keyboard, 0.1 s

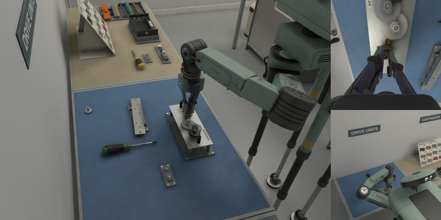R 107 719 849, 0 100 0, -96 0 -28, 9. Base. Camera 814, 2 66 76, 100 -2 0

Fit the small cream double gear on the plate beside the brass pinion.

> f1 x1
